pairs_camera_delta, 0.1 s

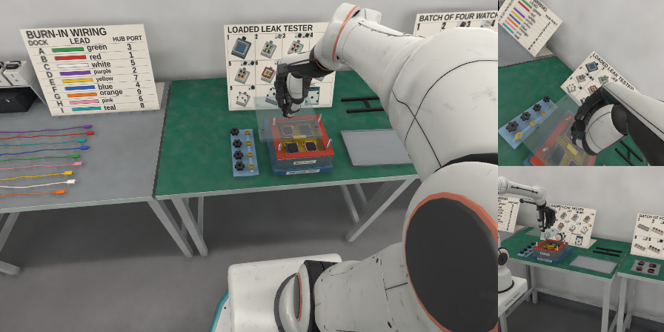R 108 -171 699, -2 58 81, -30 -78 55, 23, tips 22 42 176, 30 87 178, 5 87 178, -17 81 173, -40 84 155. Base. Head -6 54. Camera 673, 0 -59 -81

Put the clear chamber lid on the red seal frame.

position x=+42 y=+7 z=+16 rotation rx=-0.5 ry=+0.7 rz=+0.0 grip=-15 thumb thumb_x=+2 thumb_y=+25 thumb_z=-8 index index_x=-1 index_y=-16 index_z=-5 middle middle_x=+1 middle_y=-8 middle_z=-3 ring ring_x=+0 ring_y=+1 ring_z=+0 little little_x=+0 little_y=+0 little_z=+0 | base forward=+0 left=+0 turn_left=+0.0 | head pan=-0.1 tilt=+0.0
